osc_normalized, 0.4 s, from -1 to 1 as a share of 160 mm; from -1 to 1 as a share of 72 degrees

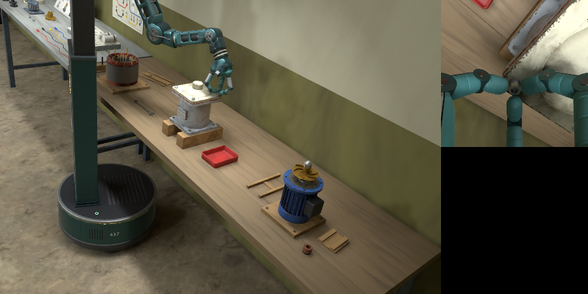R 417 -366 231, 0 0 -100, -49 87 0, 17, tips 0 -17 137, 15 8 136, -15 8 137. Base. Camera -241 -1971 986, 35 79 -51, 94 -33 13

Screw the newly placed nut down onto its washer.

[-0.004, 0.006, -0.006, 0.006, 0.003, -0.333, 0.94, 0.000, 0.050, 0.000, -0.033, -0.017, 0.000, 0.044, -0.024, 0.001, 0.000, 0.000, 0.000]
